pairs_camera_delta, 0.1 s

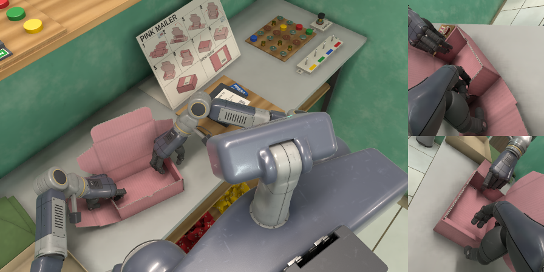R -108 93 1282, -2 64 77, -87 36 -32, 45, tips 15 17 124, 24 76 125, 6 76 125, -10 44 80, -22 39 59. L -295 206 1238, -5 54 84, -91 33 -26, 26, tips 16 -18 107, 16 -75 108, 6 -43 74, -10 -40 66, -22 -39 60. Base. Camera 1117, -1 -63 -78

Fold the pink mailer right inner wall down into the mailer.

R: position x=-5 y=-26 z=-36 rotation rx=+0.4 ry=+1.2 rz=-1.1 grip=-1 thumb thumb_x=+0 thumb_y=+0 thumb_z=+0 index index_x=+0 index_y=+0 index_z=+0 middle middle_x=+0 middle_y=-1 middle_z=+0 ring ring_x=+0 ring_y=-3 ring_z=-12 little little_x=+0 little_y=+0 little_z=+0 | L: position x=-3 y=+7 z=+6 rotation rx=-1.3 ry=-0.3 rz=-0.1 grip=+1 thumb thumb_x=+0 thumb_y=+0 thumb_z=+0 index index_x=+0 index_y=+0 index_z=+0 middle middle_x=+0 middle_y=-1 middle_z=+1 ring ring_x=+0 ring_y=+0 ring_z=+2 little little_x=+1 little_y=+0 little_z=-1 | base forward=+0 left=+0 turn_left=+0.0
